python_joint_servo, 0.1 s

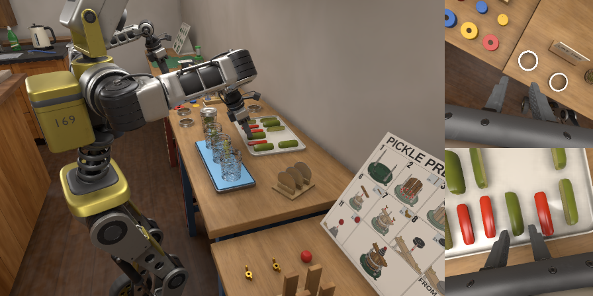R joints 98 4 -122 76 -98 64 99, 539 -28 897, 34 -14 -93, -38 -93 0, 32. L joints 73 87 -59 112 -92 88 24, 404 420 1062, 29 0 -96, 0 -100 0, 36. Torso joints 436. Base. Camera -88 -828 1413, 46 73 -50, 84 -55 -3
right.servo_j([1.707, 0.070, -2.121, 1.334, -1.706, 1.117, 1.732])
right.gripper.move(0.032)
left.servo_j([1.279, 1.525, -1.024, 1.947, -1.604, 1.544, 0.412])
left.gripper.move(0.036)
torso.move(0.436)
base.move(0.000, 0.000, 0.000)

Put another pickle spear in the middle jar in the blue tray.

right.servo_j([1.676, 0.061, -2.136, 1.320, -1.734, 1.095, 1.751])
right.gripper.move(0.029)
